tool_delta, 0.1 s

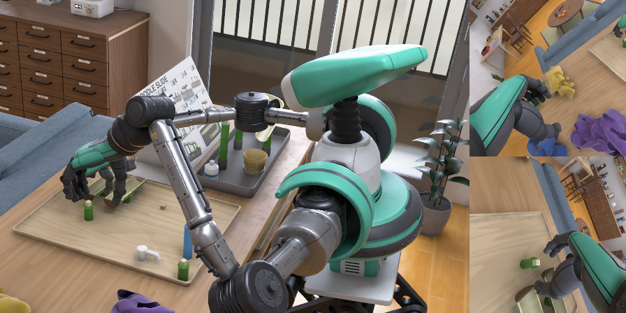R -302 883 1395, -5 97 24, -97 1 -23, 54, tips 15 12 124, 24 81 125, 6 81 125, -10 41 66, -21 39 59. L -193 605 949, 0 100 1, 95 0 -32, 50, tips 15 -14 124, 21 -79 126, 4 -80 125, -12 -80 122, -27 -82 109. Base. Camera 975, 4 47 88, 100 -9 0

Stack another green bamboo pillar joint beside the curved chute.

R501511508499498500501t500500500i500500500m500500500r500500499l500500500 L501500500500500500501t500501500i500500500m500500500r500500500 B500500500
